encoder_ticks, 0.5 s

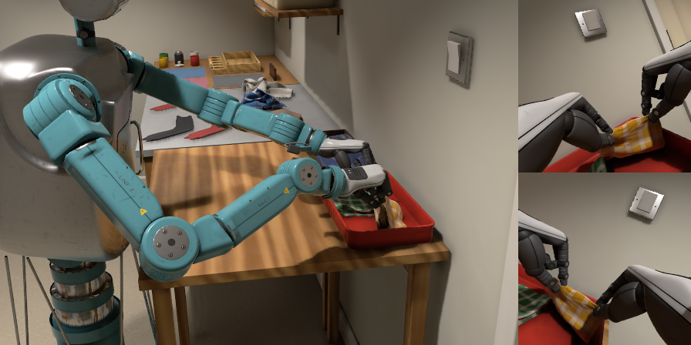R joints 47 30 -35 94 22 -40 46, 678 -157 101, 46 39 -80, 87 -3 49, 0, tips 15 38 126, 18 52 126, 7 45 64. L joints 71 10 -73 76 3 -45 85, 681 -67 103, 43 -42 -80, -87 3 -48, 0, tips 12 -37 125, 17 -51 126, 7 -45 64. Torso joints 244. Base. Camera 368 -1234 603, 5 93 -37, 100 -7 -3
2581,2395,1644,3117,2298,1589,2568,0,15,38,126,18,52,126,7,45,64,2859,2157,1220,2911,2080,1539,3014,0,12,-37,125,17,-51,126,7,-45,64,244,0,0,2048

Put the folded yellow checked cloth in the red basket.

2558,2411,1643,3143,2314,1576,2571,0,16,49,122,19,43,123,7,45,63,2838,2166,1220,2947,2084,1506,3016,0,15,-47,122,18,-41,122,7,-45,64,244,0,0,2048
